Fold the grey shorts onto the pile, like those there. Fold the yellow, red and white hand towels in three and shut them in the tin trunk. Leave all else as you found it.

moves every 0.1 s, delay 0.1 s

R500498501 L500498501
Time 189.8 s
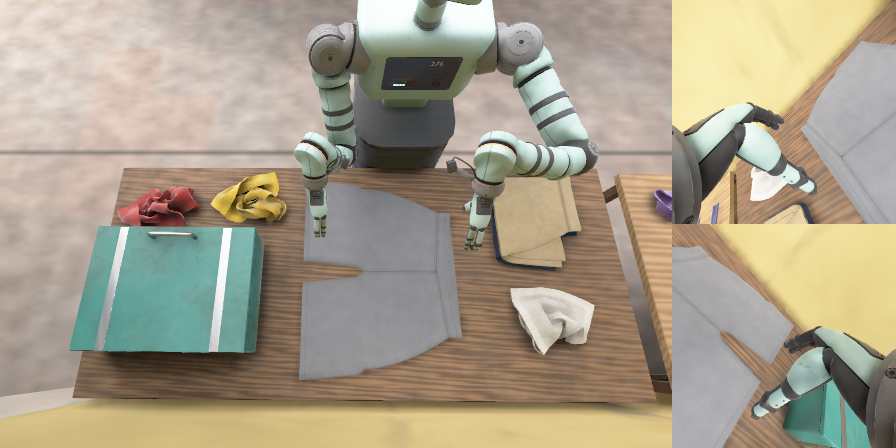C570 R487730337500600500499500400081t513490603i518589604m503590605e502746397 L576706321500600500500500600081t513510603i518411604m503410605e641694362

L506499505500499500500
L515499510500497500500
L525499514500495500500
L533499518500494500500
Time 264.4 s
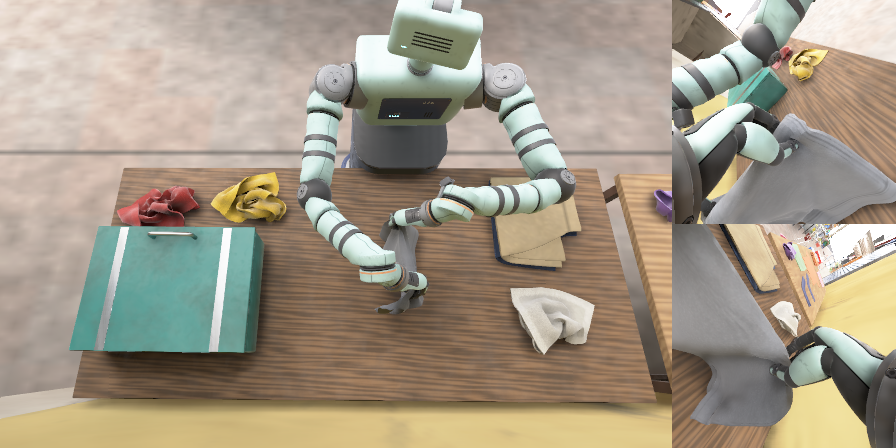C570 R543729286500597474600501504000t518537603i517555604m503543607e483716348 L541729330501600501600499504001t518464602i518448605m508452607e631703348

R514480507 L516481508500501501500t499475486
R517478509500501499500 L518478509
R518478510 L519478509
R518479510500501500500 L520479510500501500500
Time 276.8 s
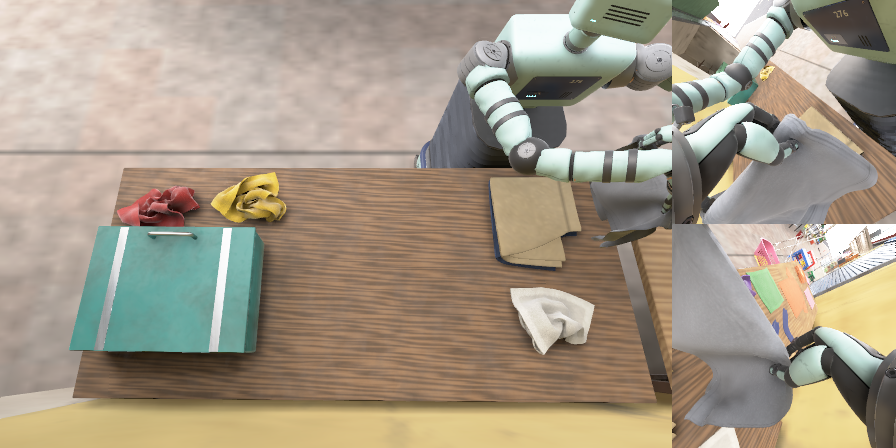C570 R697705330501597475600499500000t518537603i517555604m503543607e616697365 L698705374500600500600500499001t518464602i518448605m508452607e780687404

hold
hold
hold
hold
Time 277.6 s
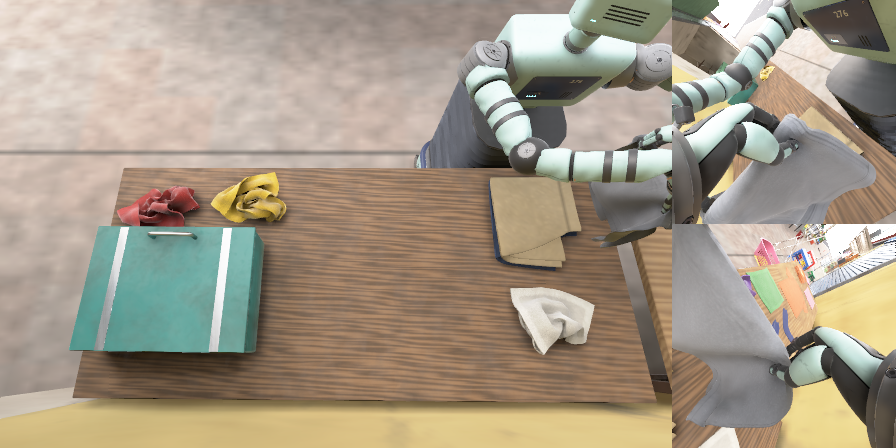C570 R697705330501597475600499500000t518537603i517555604m503543607e616697365 L698705374500600500600500499001t518464602i518448605m508452607e780687404

hold
hold
hold
hold
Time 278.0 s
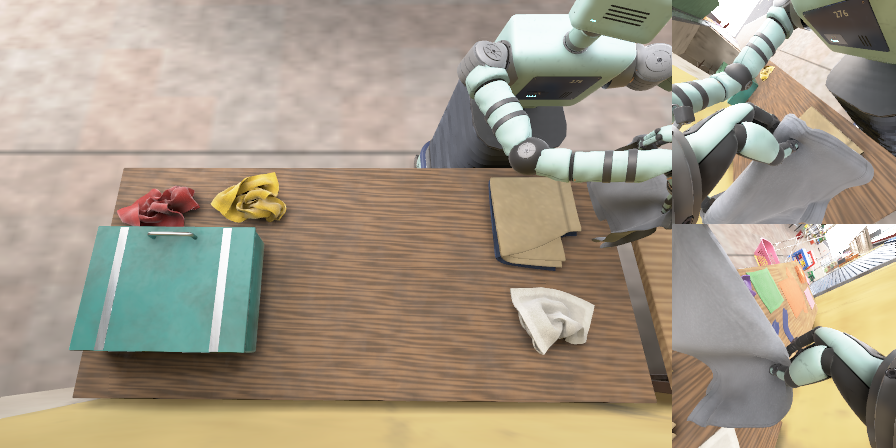C570 R697705330501597475600499500000t518537603i517555604m503543607e616697365 L698705374500600500600500499001t518464602i518448605m508452607e780687404

hold
hold
R501504500498500500500 L501504500
R503511499496500500500 L503511498
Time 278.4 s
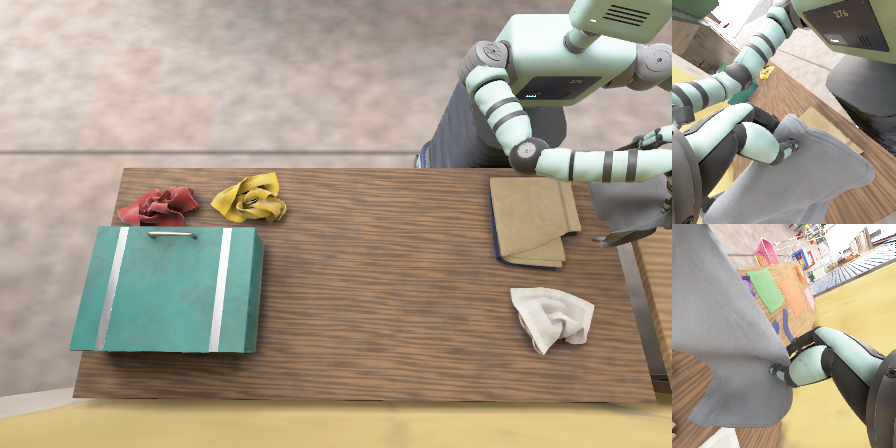C570 R697706329500596473600499500000t518537603i517555604m503543607e616698365 L698706374500600500600500499001t518464602i518448605m508452607e780688404

R504516498495500500500 L503515497
R503518497494500500500 L502518496
R501519498494501500500 L500519497
R499519500494501500500 L498518499500500499500
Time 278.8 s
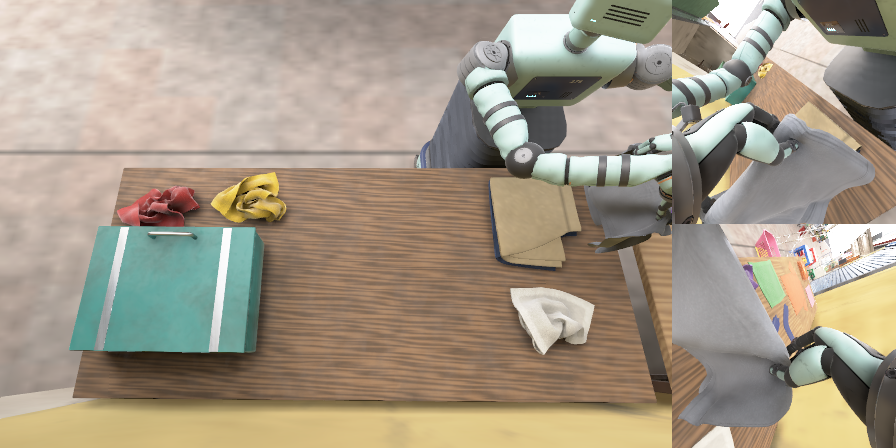C570 R699713328500594467600500500000t518537603i517555604m503543607e616702365 L699714372499600500600501499001t518464602i518448605m508452607e781690405

R495517501494500499500 L495517501500500498500
R490516502494500498500e483517498 L491516501499500498500
R485516502495500497500e478517498 L486515501499500498500
R482515502496500497500 L482514502500500497500
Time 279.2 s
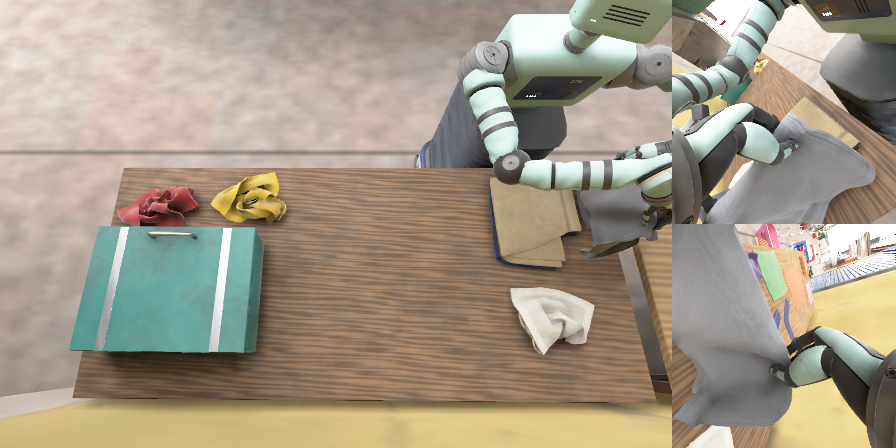C570 R696722328502590457600497499000t518537603i517555604m503543607e608712364 L696723371502600500600498499001t518464602i518448605m508452607e780695402

R480514502496500497500 L480513502500500497500
R480513501497500497500 L480513502500500497500
R481512502499500497500 L481512502500499496500
R481511502500500496500 L481511502499500496500
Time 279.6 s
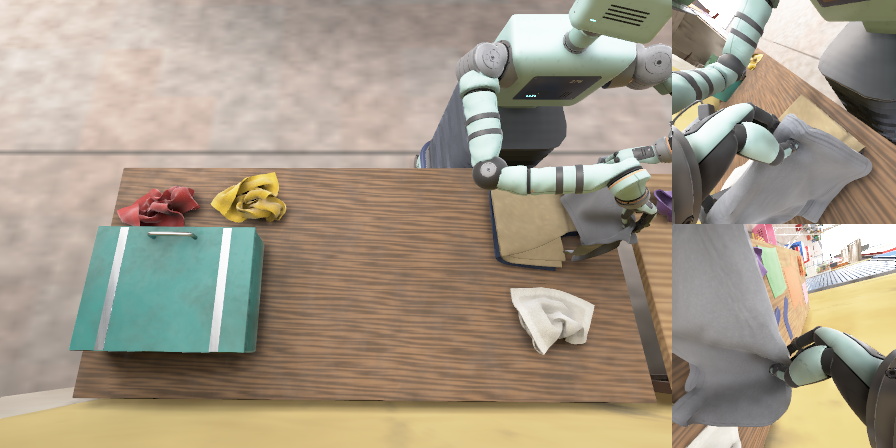C570 R688729328506588454600493500000t518537603i517555604m503543607e598720365 L688730372508600501600492499001t518464602i518448605m508452607e774699393

R481511502501500495500i500486495 L481510503499500496500
R480510503502500496500 L480510504500500496500
R481509504502500496500 L480509504500500496500
R482508503501500496500 L482507503500500496500
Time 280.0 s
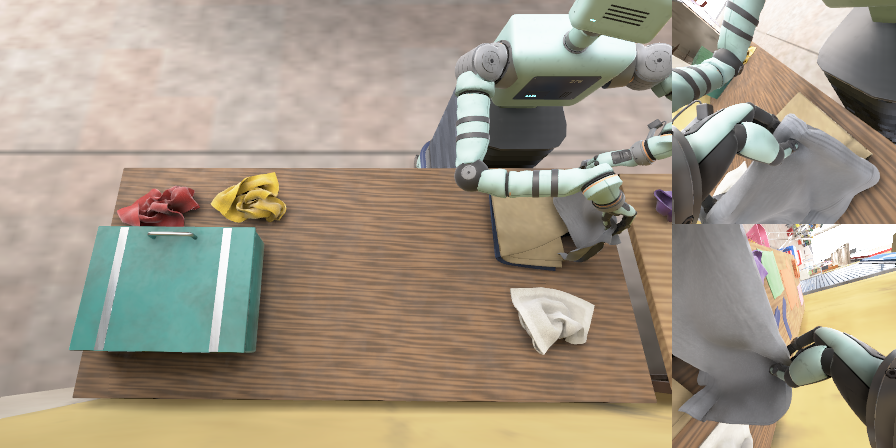C570 R680734329513589455599486500000t518537603i517555604m503543607e588728368 L680735373514599500599486499001t518464602i518448605m508452607e767701384

R485505503501500497500 L486505503499500497500
R489503503 L489503503499500498500
R494501502500500499500 L494501503
hold
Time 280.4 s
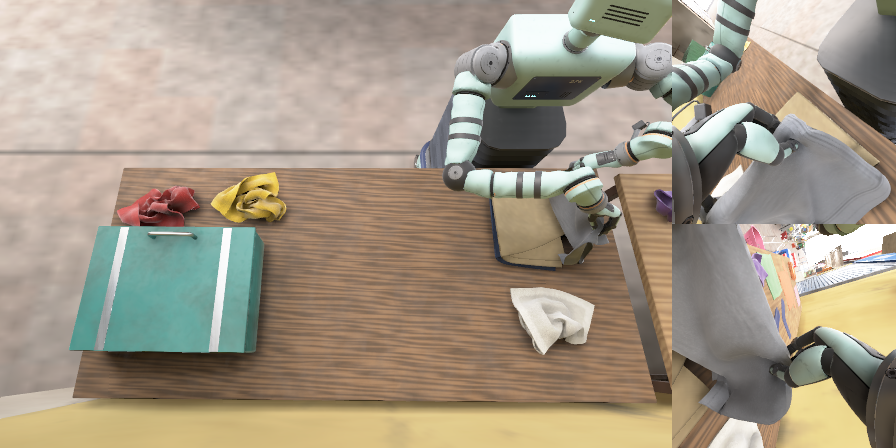C570 R675736329515589456599483500000t518537603i517555604m503543607e584731370 L675737373518598500598482499001t518464602i518448605m508452607e762701379

hold
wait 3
R500498501
hold
R500499501
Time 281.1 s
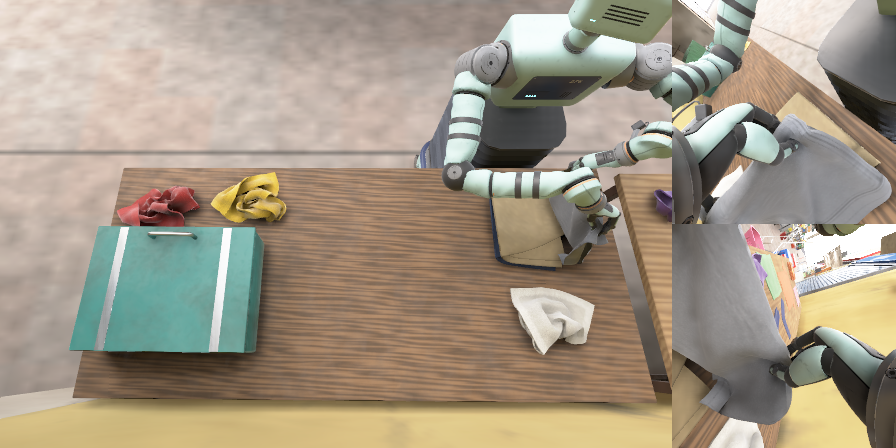C570 R675737329516588456598482500000t518537603i517555604m503543608e583731370 L675737373517598500598483499001t518464602i518448605m508452607e762701379

hold
hold
hold
R495501502 L495501502500500499500
R491504503501500499500 L490504503500500497500
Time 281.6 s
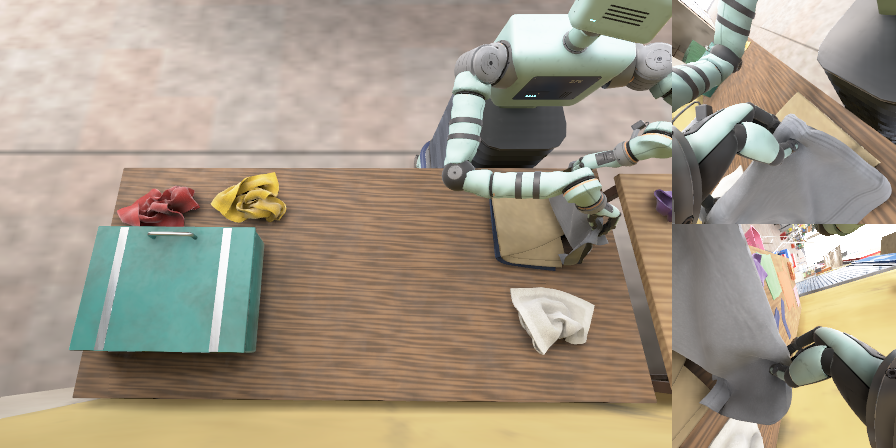C570 R675737329516588456598482500000t518537603i517555604m503543608e584731370 L675737373517598500598483499001t518464602i518448605m508452607e762701379

R486506503 L486506504500500496500
R483508504502500498500 L483508504500500496500
R483509504502500498500 L482510505500500496500i499520491
R483510504501500498500 L483510505500500496500
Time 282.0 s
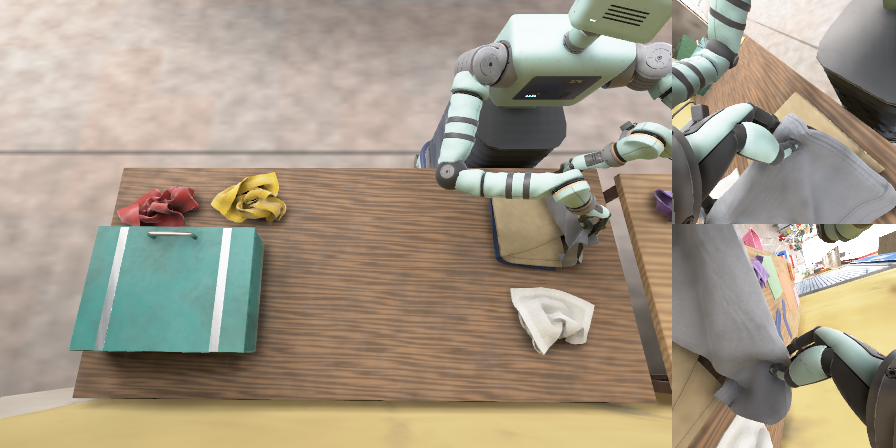C570 R669741331518589458598480499000t518537603i517555604m503543608e577735373 L669741374523597500597477499001t518464602i518448605m508452607e752702373

R483510504502500498500 L483510504500500496500
R483510503503500497500e487514512 L483510504500499495500m497515492
R484511503503499496500 L483510504500499495500
R484511503502499496500 L484510503500500496500i501520491
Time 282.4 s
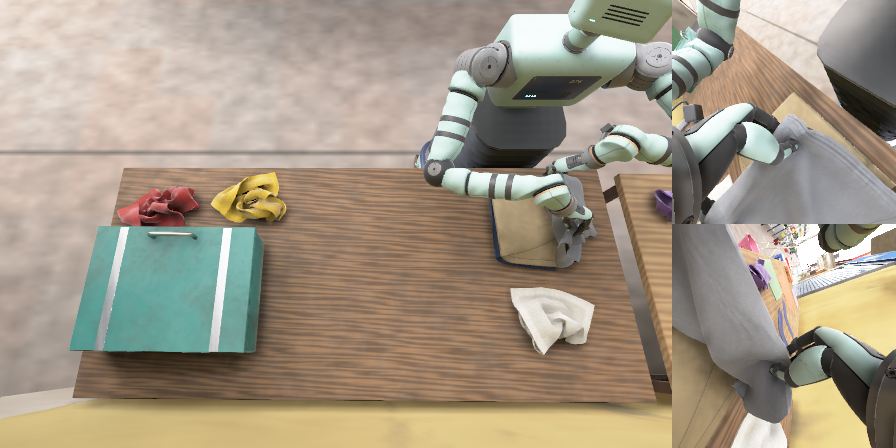C570 R662746332522590461597476499000t518537603i517555604m503543608e570741379 L662746376530595501595470500001t517464602i515448605m505453607e742702367

R485510502502500496500 L485510503499500496500t501474485m501515492
R487509502502500497500 L486509503499500496500
R489506502502499498500 L489506503500500497500
R492504502502499498500 L492504502500500498500
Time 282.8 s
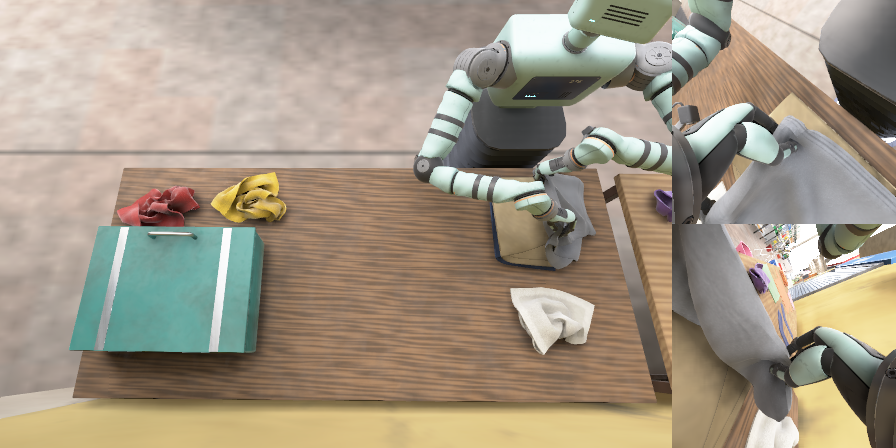C570 R656751333527589464596471499000t518537603i517555604m503543608e565745384 L656751377536593500593464500000t516464602i513448604m502455606e733703364

R496502502 L496502502
hold
R501498501
hold
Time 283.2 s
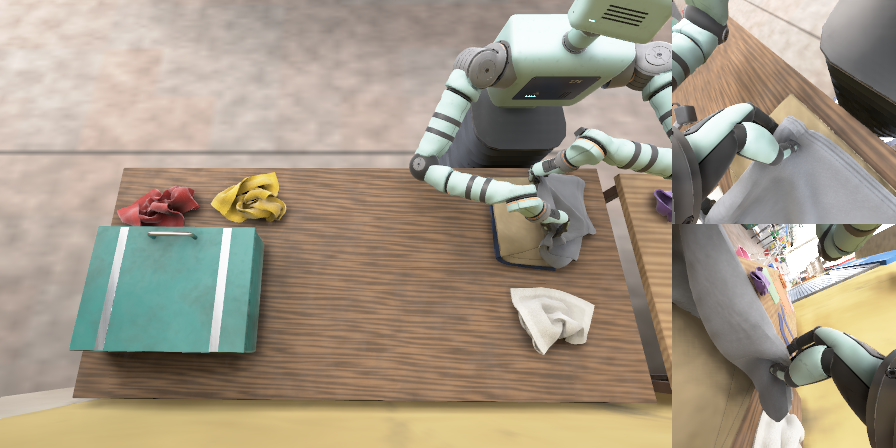C570 R654752333528590466595470499000t518537603i517555604m503543608e564745385 L654753377538593500593462500000t516464602i513449604m502455606e731703364

hold
hold
R496501502500500498500 L496502502500500498500
R492505503501500497500 L492505503500500496500
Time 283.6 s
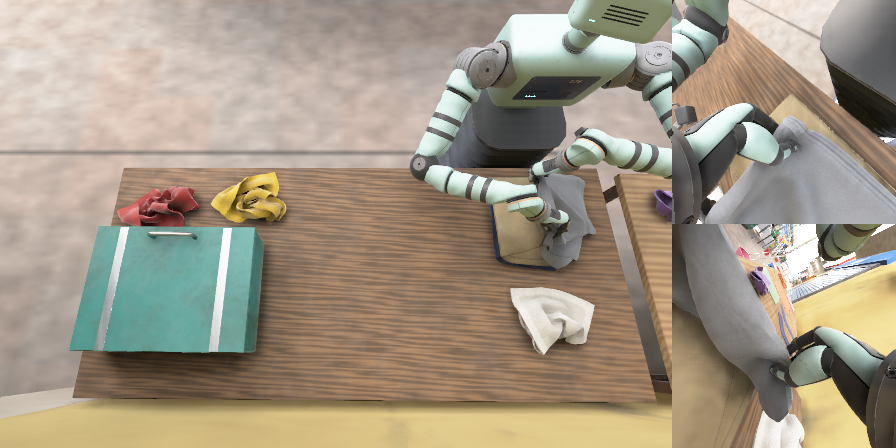C570 R654752333529589466595469499000t518537603i517555604m503543608e564746385 L654753377539592500592461500000t516464602i513449604m502455606e730703364

R488508504501500496500 L487508504499500495500
R485509505501499494500 L485510505499500494500i504520491
R484511505502499494500 L484510505500500493500
R485511504502500494500 L484510505500500493500
